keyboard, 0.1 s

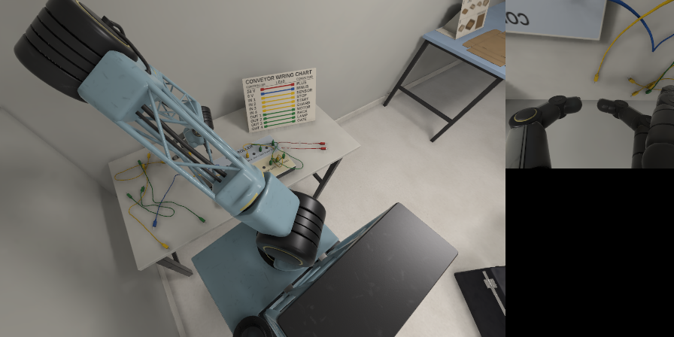R -275 815 663, -31 88 35, -83 -8 -56, 24, tips 0 -25 158, 30 122 159, 0 22 160, -30 125 157. Base. Head -37 58. Camera 970, 0 85 53, 100 0 0

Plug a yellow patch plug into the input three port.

> a16 f12 w9 k1 e4
